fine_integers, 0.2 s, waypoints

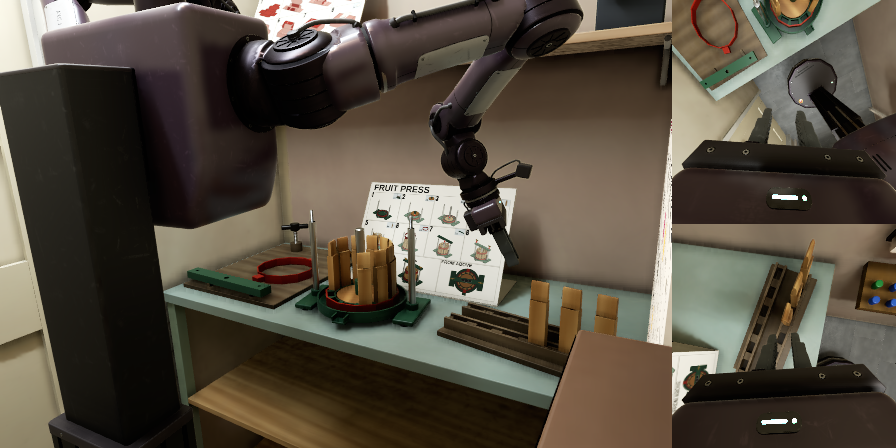R 443 -424 206, 10 -42 -90, -99 -17 -3, 20. L 330 135 480, 0 0 -100, -63 -78 0, 34. Base. Camera -463 -560 495, 84 48 -23, 48 -87 -5
44282,-42397,20611,21595,-18338,5147,1984,33019,13463,47976,-29598,10476,-44,3410,0,0,0

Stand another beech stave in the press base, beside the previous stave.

44451,-42316,20571,21590,-18317,5127,1984,33225,13542,47907,-29618,10470,-6,3410,-1731,427,-664
